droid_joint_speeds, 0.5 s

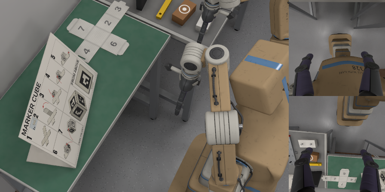R joints 166 20 -128 97 -84 63 57, 325 -243 1093, 0 0 -100, 0 100 0, 126, tips 0 -74 146, 0 74 147. L joints 170 -5 -115 83 -73 79 -99, 274 64 1125, 0 0 -100, 0 -100 0, 126, tips 0 75 146, 0 -74 147. Torso joints 369. Base. Camera 100 722 2398, 21 -41 -89, -89 -45 0

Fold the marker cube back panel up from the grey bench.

[0.03, 0.01, 0.04, 0.04, -0.01, 0.01, 0.04, 0.00, 0.000, 0.000, 0.000, 0.000, 0.000, 0.000, 0.01, 0.04, 0.05, 0.05, -0.02, -0.02, 0.02, 0.00, 0.000, 0.000, 0.000, 0.000, 0.000, 0.000, 0.000, 0.094, -0.072, 0.253]
